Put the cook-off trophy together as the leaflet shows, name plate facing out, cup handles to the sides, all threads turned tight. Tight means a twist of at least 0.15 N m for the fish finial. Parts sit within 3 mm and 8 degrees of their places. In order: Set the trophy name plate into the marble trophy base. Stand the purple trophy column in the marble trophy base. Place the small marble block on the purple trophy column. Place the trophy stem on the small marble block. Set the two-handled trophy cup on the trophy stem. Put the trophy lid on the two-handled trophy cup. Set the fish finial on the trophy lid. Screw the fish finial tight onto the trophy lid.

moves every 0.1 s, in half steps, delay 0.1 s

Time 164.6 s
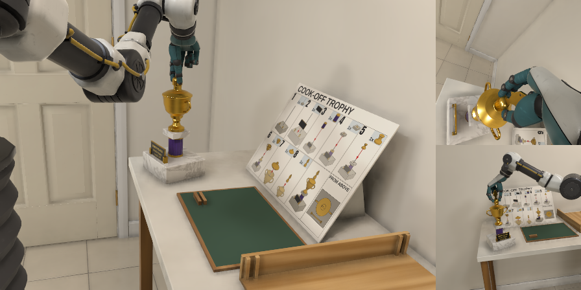C520 R478554533500600500499500600018t508531625i529561625m512567626r490542562l479540555e458536439

Rt510517494i494494497m495488496
Rt510518494i493493497m494488496
Rt509518494i493492497m495487496
Ri494491497m496487497
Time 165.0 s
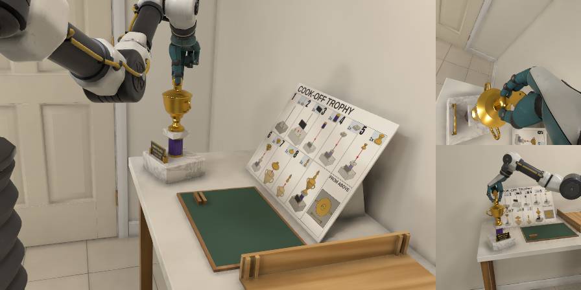C520 R479554533500600500499500600020t514530625i525565625m508566626r490542562l479540555e458536439

Rt506519494i495490497m497488497
Rm499488497
Rt502499500i498501500m497500500
Rt501495500i500504500m496503500
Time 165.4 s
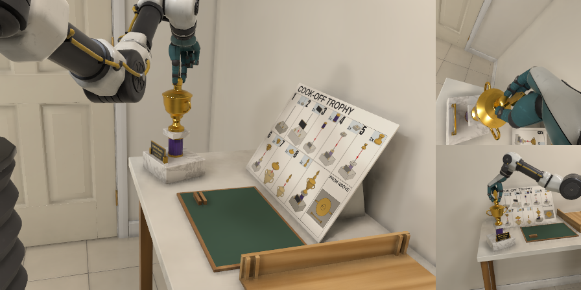C520 R479554533500600500499500600018t522531625i517567625m502560626r490542562l479540555e458536439

Rt499495500i501504500m496504500
Rt494496500i506501500m501506500
Rt488498500i511497500m508507500
Rt485500500i513494500m513507500
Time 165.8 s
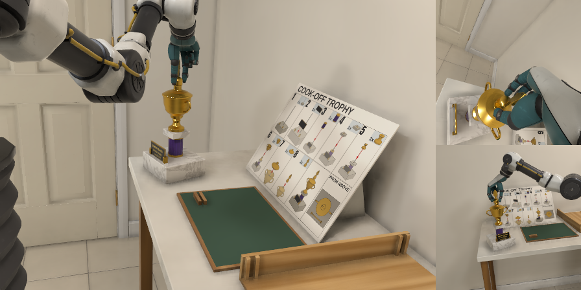C520 R478554533500600500499500600026t522526625i519571625m499564626r490542562l479540555e458536439

Rt488503499i510493499m512504499
Rt495508499i503492499m506498499
Rt503515497i497490498m501492498
Rt507519496i493489498m498488498
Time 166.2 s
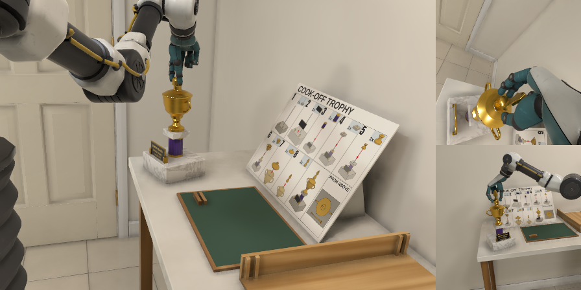C520 R478554533500600500499500600023t507528624i532563625m512570625r490542562l479540555e458536439

Rt511515497i494492498m497488497
Ri495493498
Rt511515496i495494498
Rt510517495i494494497m496489496
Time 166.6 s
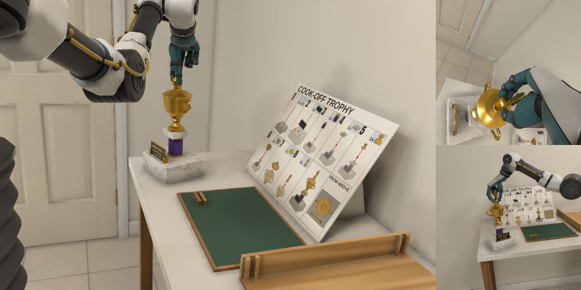C520 R478554533500600500499500600018t510531625i529561625m512567626r490542562l479540555e458536439

Rt510517494i493493497m495489496
Rt509518494i493493497m494488497
Rt508518494i494492497m495487497
Ri494491497m497487497
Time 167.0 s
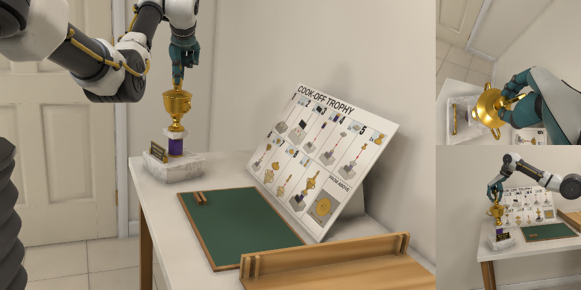C520 R479554533500600500499500600020t516530625i524566626m507565625r490542562l479540555e458536439

Rt505519494m498488496
Rt503500500i497500500m497498500
Rt502497500i499503500m496502500
Rt501496500i500504500
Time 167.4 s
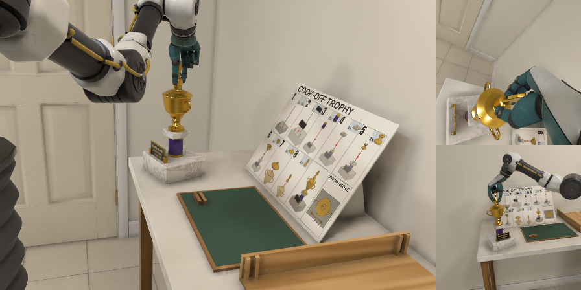C520 R479554533500600500499500600018t522530625i517567625m501560625r490542562l479540555e458536439

R497498497t497496500i504502500m500505500
Rt491497500i509499500m506507500
Rt485499500i513495500m511508500
Rt485501500i512493500m512506500
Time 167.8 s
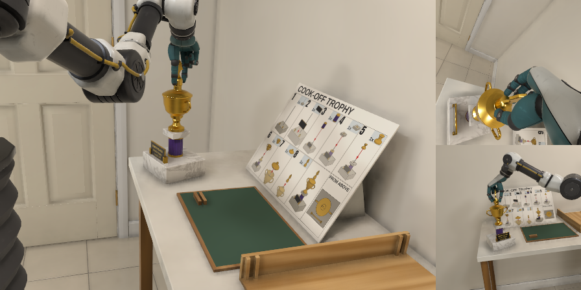C520 R478554533500600500499500600027t520526625i521571626m501565626r490542562l479540555e458536439

Rt492505499i506493499m508501499
Rt501513498i499491498m503494498
Rt507519497i494489498m499489498
Rt511516497m497488497
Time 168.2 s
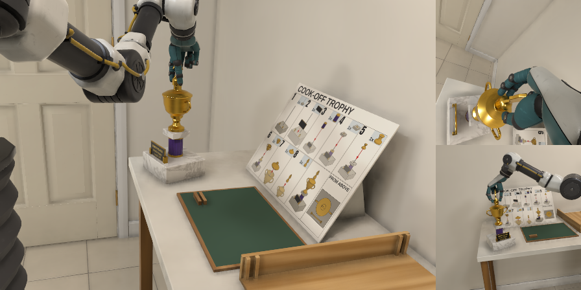C520 R478554533500600500499500600020t507530624i531562625m512569625r490542562l479540555e458536439

Ri495493498
Rt510515496i495493497m497489497
Rt509516495i494493497m496489497
Rt509517494i494493497m495489497
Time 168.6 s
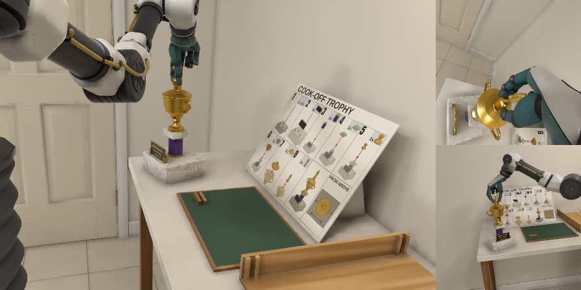C520 R478554533500600500499500600018t511531625i528562625m512566625r490542562l479540555e458536439

Rt509517494i493493497m495488497
Rt508518494i493492497m496488497
Rt507519494i494491497m497488497
Ri495491497m497488497
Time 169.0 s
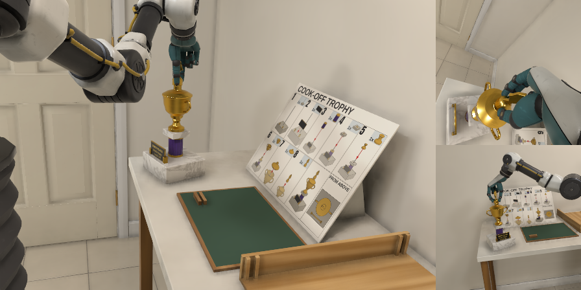C520 R479554533500600500499500600020t517530625i522566625m506564626r490542562l479540555e458536439

Rt502501500i497500500m497497500
Rt502498500i498502500m496500500
Rt502496500i500504500m497503500
Rt500496499i502503499m498503499
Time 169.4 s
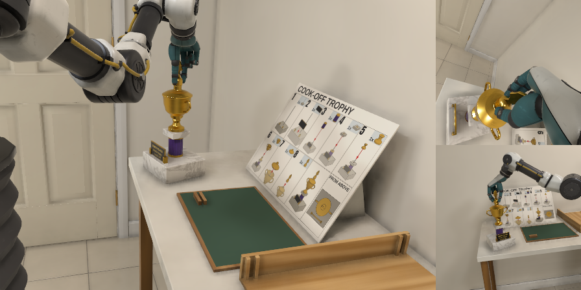C520 R478554533500600500499500600020t522529625i517568626m501561626r490542562l479540555e458536439

Rt494496499i507501499m503506499
Rt487498500i512497500m509508500
Rt484501500i513493500m513507500
Rt489504500i509493500m510503500
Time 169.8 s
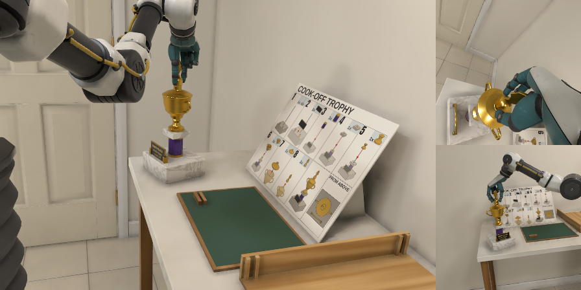C520 R478554533500600500499500600028t517525624i524570625m503567625r490542562l479540555e458536439

Rt497510499i501492499m505497499
Rt504516497i495490498m500491498
Rt507519496i493489498m498488498
Rt510515497i495492498m497488497
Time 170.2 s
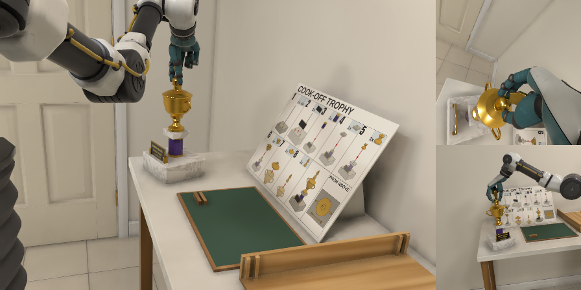C520 R478554533500600500499500600019t507531624i531561625m513569625r490542562l479540555e458536439

Rt511515497i495493498
Rt511516496m496489497
Ri494493497m495489496
Rt509518494i493493497m495489497
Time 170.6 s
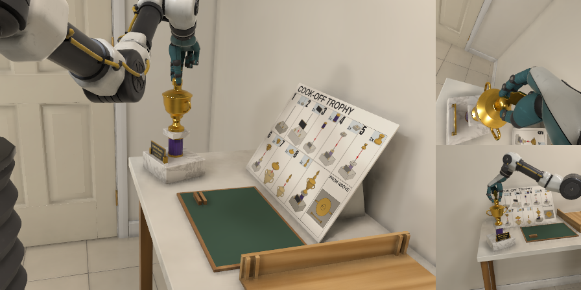C520 R478554533500600500499500600019t512530625i528563626m511566626r490542562l479540555e458536439

Ri493493497m495488497
Rt507519494i493492497m496488497
Rt505519494m497488497
Rt504519494i496490497m499488496
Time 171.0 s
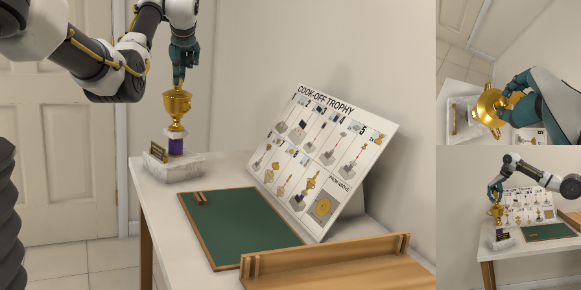C520 R479554533500600500499500600019t519531625i521567626m505563626r490542562l479540555e458536439

Rt502499500i498501500m497499500
Rt501496500i499504500m496502500
Rt500495500i501504500m496504500
Rt496495500i505502500m500506500
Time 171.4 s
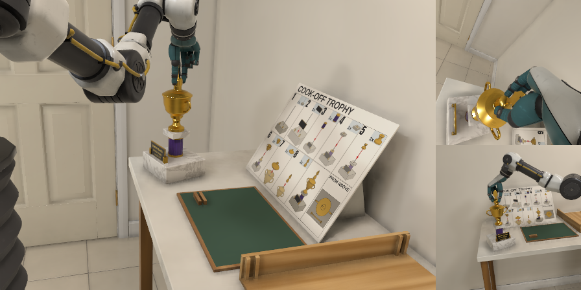C520 R478554533500600500499500600020t523530625i517569626m500561626r490542562l479540555e458536439

Rt490497500i510498500m507507500
Rt485500500i513494500m512507500
Rt486502500i511493500m512505500
Rt493507499i505492499m507500499
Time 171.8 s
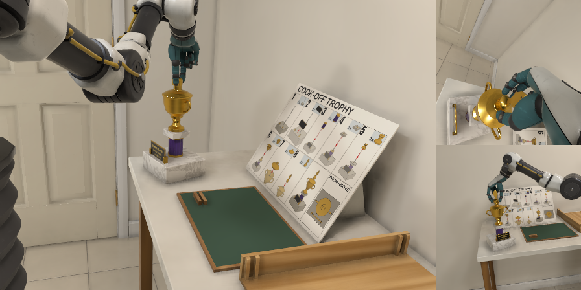C520 R478554533500600500499500600028t514525625i527569626m505569626r490542562l479540555e458536439

Rt502514497i498491498m502493498
Rt507519496i494489498m499488498
Rt511516497i494492498m497488497
hold
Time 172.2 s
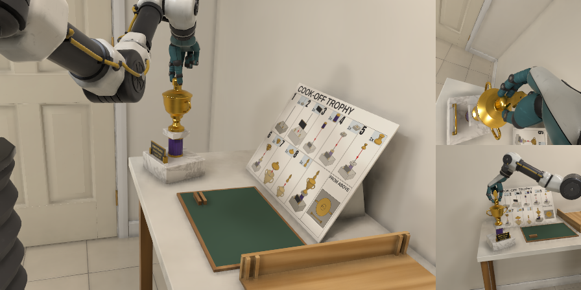C520 R478554533500600500499500600018t508532624i531561625m513568625r490542562l479540555e458536439

Rt510515496i494493498m497489497
Rt510516495i494493497m496489496
Rt510517494i493493497m495488496
Ri493493497m494488497
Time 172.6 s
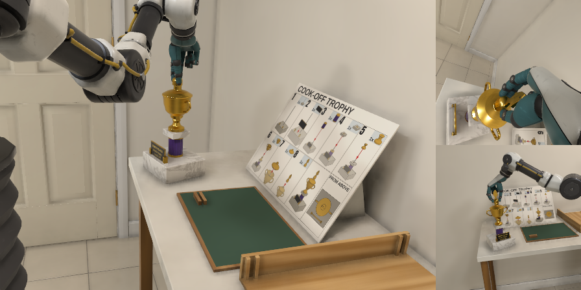C520 R478554533500600500499500600020t511530625i527563626m511566626r490542562l479540555e458536439

Rt508519494i493492497m495488497
Rt506519494i494491497m497488497
Rt504519494m498488497
Rt501500499i497500499m498498500
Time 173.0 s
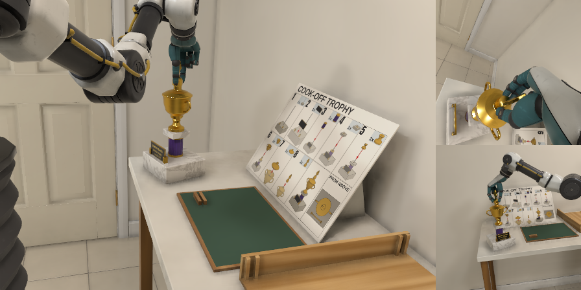C520 R479554533500600500499500600019t520530625i519567626m504562626r490542562l479540555e458536439

Rt501497500i499503500m496501500
Rt501495500i500504500m497504500
Rt498496500i503502500m499504500
Rt492496500i508500500m504507500
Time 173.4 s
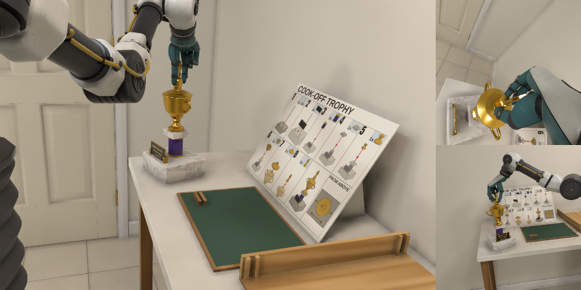C520 R478554533500600500499500600022t523528625i517570625m499562626r490542562l479540555e458536439

Rt486499500i512496500m510508500
Rt485501500i513493500m513507500
Rt490505499i508493499m510502499
Rt499511499i500491499m504495499
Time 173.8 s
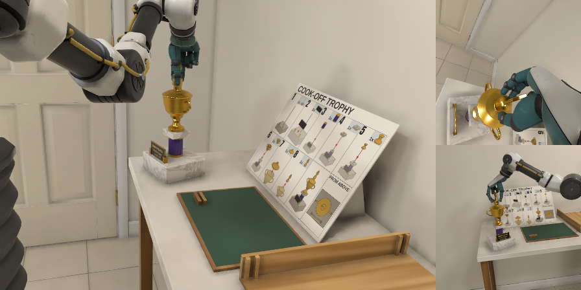C520 R478554533500600500499500600028t510525625i529567626m508570626r490542562l479540555e458536439

Rt506518497i495490498m499489498
Rt508519496i493489498m497488498
Rt510515497i495493498m497488497
Rt511515496i495493497
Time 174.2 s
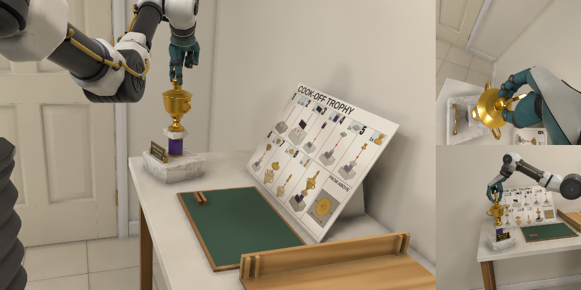C520 R478554533500600500499500600018t508532625i530561625m513568626r490542562l479540555e458536439

Ri495494497m496489496
Rt510517494i494494497m495489496
Rt510517494i493493497m494488496
Rt509518494i493492497m495487497
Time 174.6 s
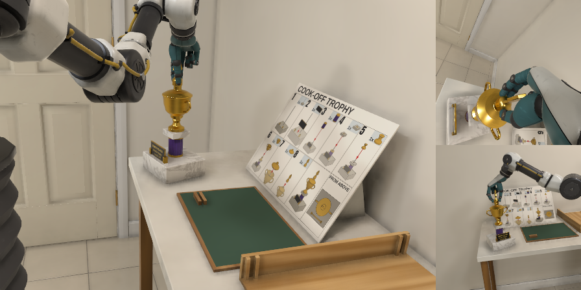C520 R478554533500600500499500600020t512530625i527564625m510566626r490542562l479540555e458536439

Rt508519494i493491497m496487497
Rm498488497
Rt504519494i497490497m499489496
Rt501499500i499501500m497500500
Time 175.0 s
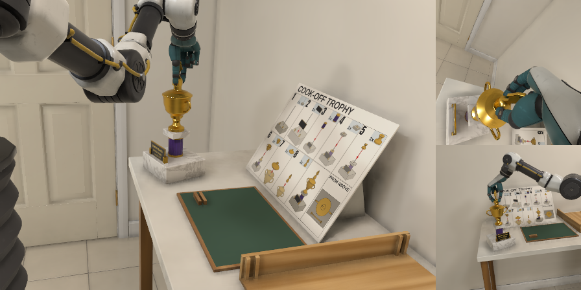C520 R479554533500600500499500600019t521530625i518567625m503561626r490542562l479540555e458536439

Rt501496500i500504500m496503500
Rt499495500i501504500
Rt495496500i506501500m501506500
Rt489498500i511497500m508507500
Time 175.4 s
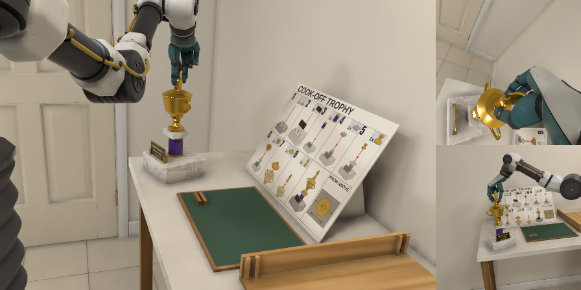C520 R478554533500600500499500600024t523527625i517570625m499563626r490542562l479540555e458536439

Rt485500500i513494500m512508500
Rt488503500i510493500m511504500
Rt495508499i503492499m506498499
Rt503515497i497490498m501491498
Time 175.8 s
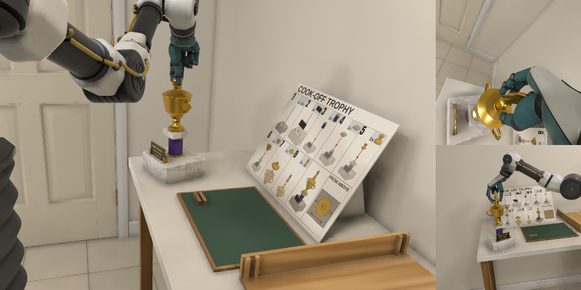C520 R478554533500600500499500600027t508526625i531566625m510571626r490542562l479540555e458536439

Rt507519496i493489497m498488497
Rt510515497i494492498m497488497
Rt510515497i495493498
Rt510515496i495494498m497489497
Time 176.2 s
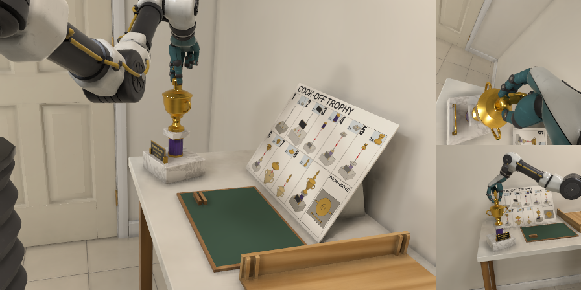C520 R478554533500600500499500600017t508531625i529561625m512567625r490542562l479540555e458536439

Rt510516495i494494498m496489497
Rt510517494i493494497m495489496
Rt509518494i493493497m495488497
Rt508519494i494492497m496488497
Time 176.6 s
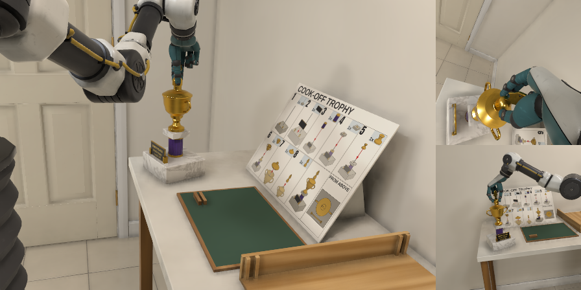C520 R479554533500600500499500600020t514530625i525564626m509565626r490542562l479540555e458536439

Ri495491497m497488497
Ri496490497m498488496
Rt502500500i497501500m497498500
Rt502497500i499503500m496501500
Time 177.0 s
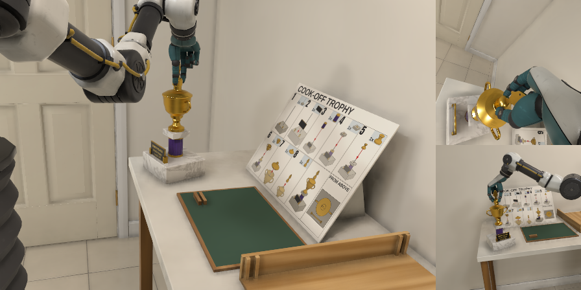C520 R479554533500600500499500600018t521530625i518567625m503561626r490542562l479540555e458536439

Rt501496499i500504499m497503500
Rt498496499i504502499m499505499
Rt491497500i509499500m505507500
Rt486499500i513495500m511508500
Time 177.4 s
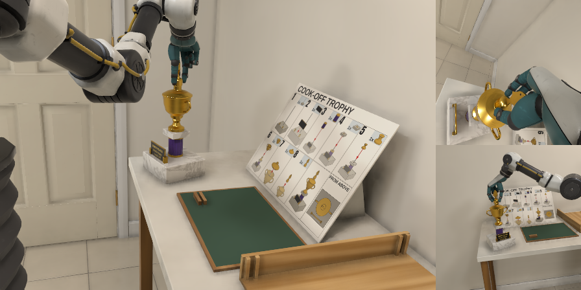C520 R478554533500600500499500600025t522527624i518571625m499563625r490542562l479540555e458536439

Rt485501500i512493500m513506500
Rt492505500i506493500m509501500
Rt500512499i499491499m503494499
Rt506519497i494489498m499489498
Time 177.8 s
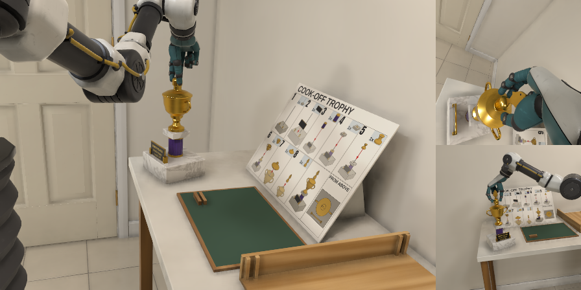C520 R478554533500600500499500600026t506527624i532564625m512571625r490542562l479540555e458536439

Rt511516497i494491498m497488497
Ri495493498m497489497
Rt510515496i495494498m497489497
Rt510516495i494494497m496489496
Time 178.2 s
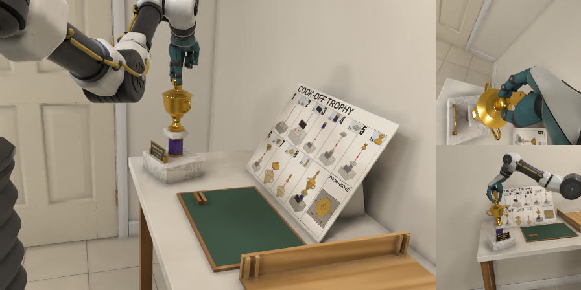C520 R478554533500600500499500600018t510531625i529561625m512567625r490542562l479540555e458536439

Rt509517494i493494497m495489496
Rt509518494i493493497m494488497
Rt508518494i493492497m495488497
Ri494491497m496488497
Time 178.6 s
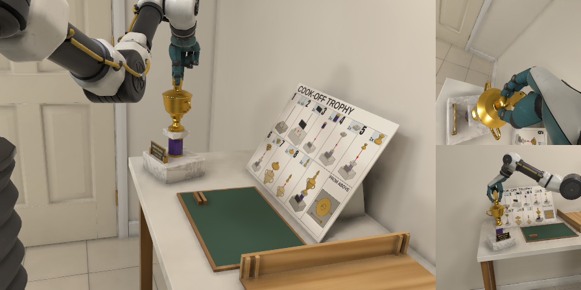C520 R479554533500600500499500600020t516530625i524565625m508565625r490542562l479540555e458536439

Rt505519494m498488497
Rt502500500i497500500m498498500
Rt502498500i499502500m497501500
Rt501496500i500504500m496503500
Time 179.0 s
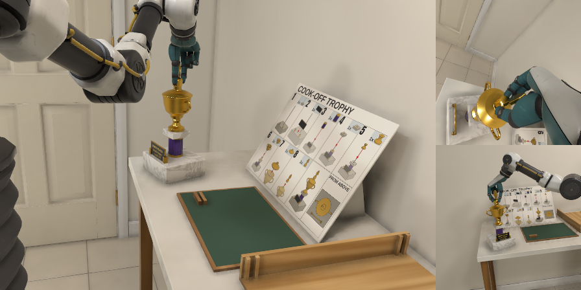C520 R479554533500600500499500600018t522530625i518567625m502560626r490542562l479540555e458536439

Rt499496499i502503499m497503499
Rt494496500i507501500m503506500
Rt487498500i511497500m509508500
Rt485501500i513493500m513507500
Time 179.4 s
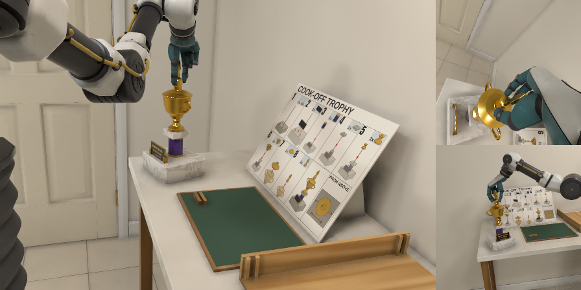C520 R478554533500600500499500600026t521526625i520571625m499564625r490542562l479540555e458536439

Rt489504500i508492500m511503500
Rt497510499i502492499m505496499
Rt504516497i496490498m500490498
Rt507519496i494489498m498488498
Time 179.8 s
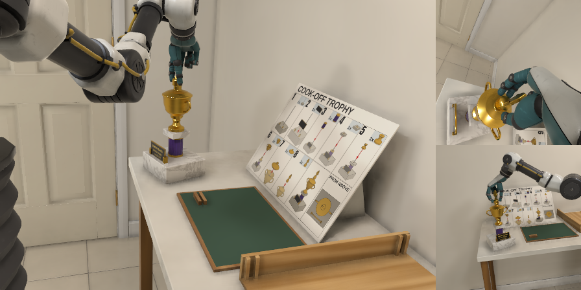C520 R478554533500600500499500600022t507529625i532563625m513570625r490542562l479540555e458536439

Rt511515497i494492498m497488497
Rt511515496i495493498
Ri494494497m496489496
Rt510517495i494493497m495489496
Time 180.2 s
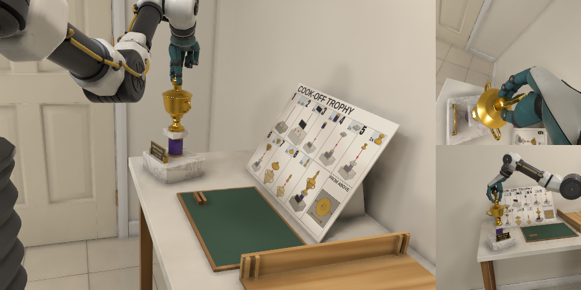C520 R478554533500600500499500600019t510531625i529562626m512567626r490542562l479540555e458536439

Rt509518494i493493497m495488496
Rt508518494i493492497m495488497
Rt507519494i493491497m496488497
Rm497488497
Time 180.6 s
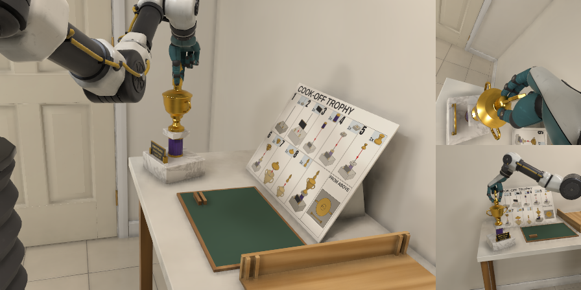C520 R479554533500600500499500600020t517530625i523566626m507564626r490542562l479540555e458536439

Ri496490497m499489497
Rt501499499i498501499m497499500
Rt501496500i499504500m496502500
Rt500495500i501504500m496504500
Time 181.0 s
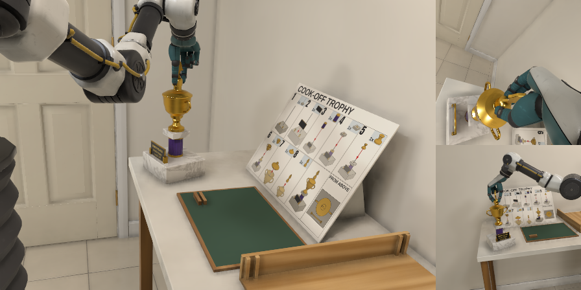C520 R479554533500600500499500600018t523531625i517567625m502560626r490542562l479540555e458536439

R497496497t496496500i505502500m500506500
Rt490497500i510498500m507508500
Rt485500500i513494500m512507500
Rt486501500i511493500m512505500
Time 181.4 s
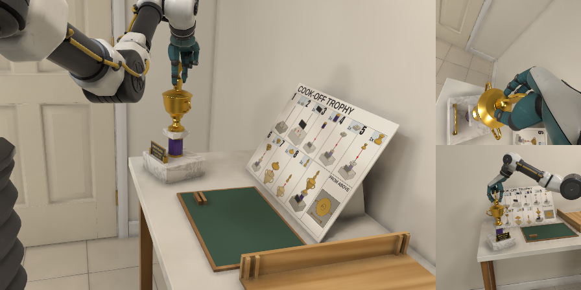C520 R478554533500600500499500600028t519526625i522571625m501566626r490542562l479540555e458536439

Rt493507499i505492499m507499499
Rt502514498i498491498m502493498
Rt507520496i494489497m499488497
Rt511516497i494492498m497488497
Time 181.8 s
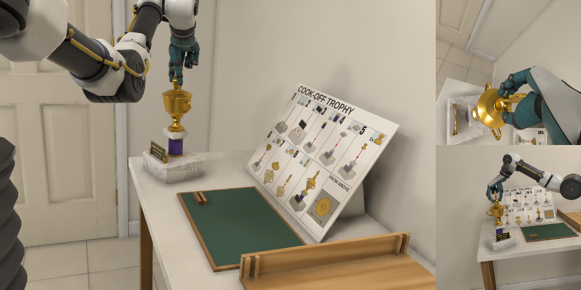C520 R478554533500600500499500600019t507531624i531561625m512569625r490542562l479540555e458536439

hold
Rt511515496i495493498
Rt510516495i494493498m496489497
Rt510517494i493493497m495488496
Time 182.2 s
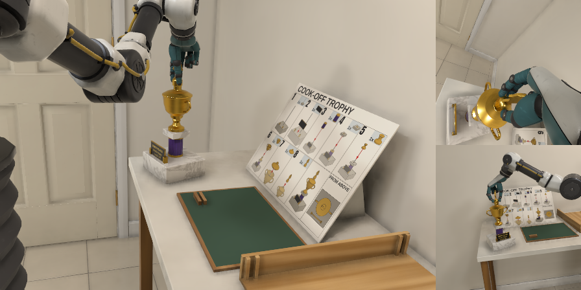C520 R478554533500600500499500600019t510531625i529562625m512567625r490542562l479540555e458536439

Rt510518494i493493497m495488497
Rt509519494i493492497m495487497
Ri494491497
Rt505520494i495490497m498488497
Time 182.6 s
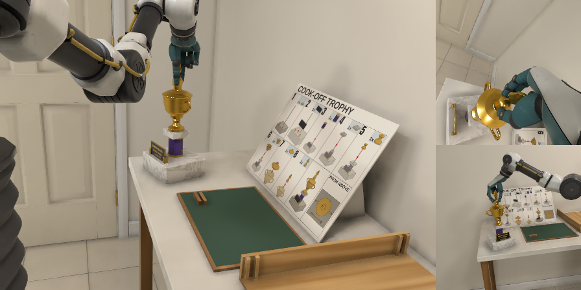C520 R479554533500600500499500600020t518530625i522566626m506563626r490542562l479540555e458536439

Rt502500500i497500500m497498500
Rt501497500i499503500m496501500
Rt501495500i500504500m496503500
Rt498496499i503503499m499504499
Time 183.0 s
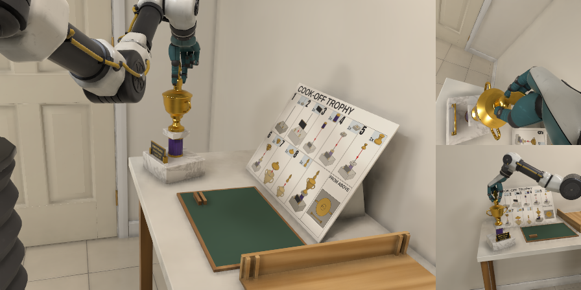C520 R478554533500600500499500600020t523529625i517569626m501561626r490542562l479540555e458536439

Rt492497500i508500500m504507500
Rt486499500i512496500m510508500
Rt485501500i513493500m513507500
Rt490504499i507492499m510502499
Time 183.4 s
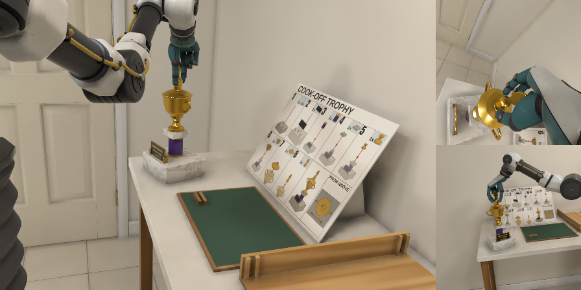C520 R478554533500600500499500600029t516525625i525570625m503568626r490542562l479540555e458536439

Rt499511499i500491499m504495499
Rt505518497i495490498m499489498
Rt508519496i494490498m498488498
Rt510515497i495493498m497489497
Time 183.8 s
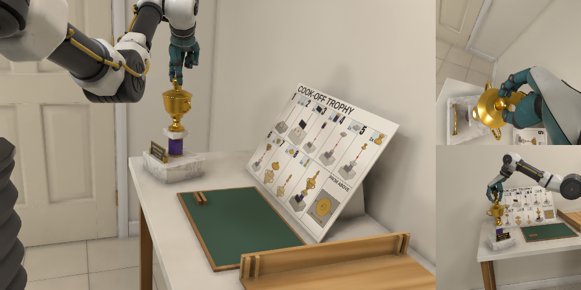C520 R478554533500600500499500600018t507531624i530561625m513568625r490542562l479540555e458536439

Rt511515496i495493498m497489497
Ri495494497m496489496
Rt510517494i494494497m495488496
Rt510518494i493493497m494488496
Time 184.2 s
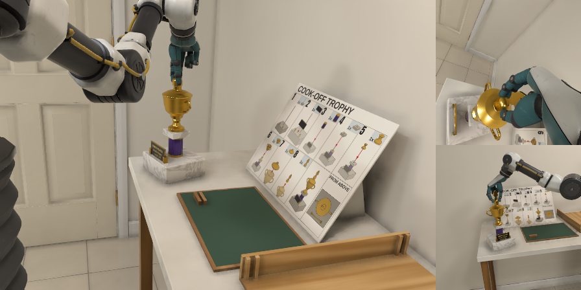C520 R478554533500600500499500600019t511530625i528562625m512567626r490542562l479540555e458536439

Ri493493497m495487497
Rt508519494i494492497m496487497
Ri495491497m498487497
Rm499488496
